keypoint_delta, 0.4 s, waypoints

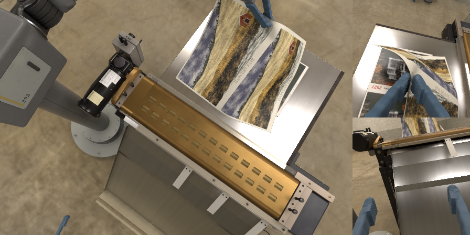R -384 976 -260, 57 19 80, 82 0 -58, 124. L 308 690 465, 55 70 -45, -57 -8 -81, 2. Camera 1889, 0 98 19, 100 0 0

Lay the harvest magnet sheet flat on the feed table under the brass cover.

R500500500496500502504500497 L526655569499494492493496484
